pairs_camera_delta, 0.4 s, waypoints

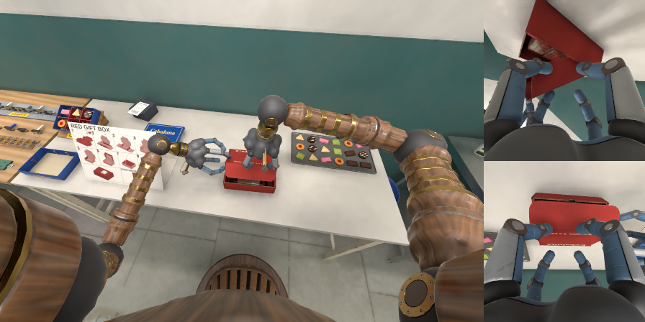R 68 -11 742, -5 44 90, -68 -67 29, 70, tips 0 -45 179, 45 0 179, 0 45 179, -45 0 179. L -92 -13 857, 77 17 61, -63 19 75, 70, tips 0 45 179, 44 -1 179, 0 -45 179, -45 0 179. Base. Head 5 55. Camera 1683, 0 -57 -82

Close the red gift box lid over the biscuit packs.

R: position x=-33 y=+27 z=+27 rotation rx=-2.0 ry=+4.7 rz=+2.1 grip=-1 thumb thumb_x=+0 thumb_y=+1 thumb_z=+0 index index_x=-1 index_y=+0 index_z=+0 middle middle_x=+0 middle_y=+0 middle_z=+0 ring ring_x=+0 ring_y=+0 ring_z=+0 | L: position x=-1 y=+0 z=+0 rotation rx=+0.1 ry=+0.1 rz=+0.0 grip=-2 thumb thumb_x=+0 thumb_y=+0 thumb_z=+0 index index_x=+0 index_y=+0 index_z=+0 middle middle_x=+1 middle_y=+2 middle_z=+0 ring ring_x=+0 ring_y=+0 ring_z=+0 | base forward=+0 left=+0 turn_left=+0.0 | head pan=-0.1 tilt=+0.0
